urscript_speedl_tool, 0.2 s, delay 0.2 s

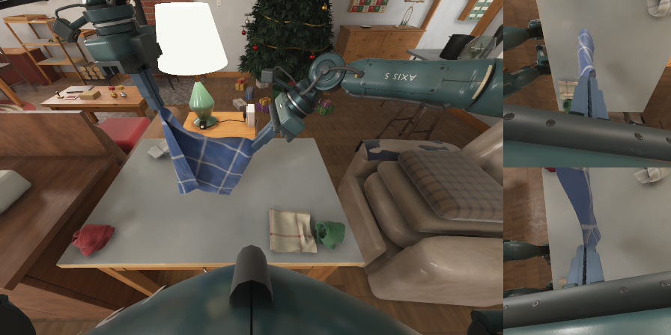R 14 284 368, -63 77 -2, -3 0 100, 2. L -200 176 367, 11 99 0, 20 -2 98, 2. Base. Head 0 45. Camera 1322, 0 71 71, 100 0 0

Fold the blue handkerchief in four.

speedl(in_tool([0.016, -0.062, -0.061, -0.01, -0.61, 0.04]), a=5) # right
rq_move(248) # right
speedl(in_tool([0.001, -0.068, 0.054, -0.04, -0.07, 0.17]), a=5) # left
rq_move(248) # left
set_base([0.000, 0.000, 0.00])
set_head([0.00, 0.00])
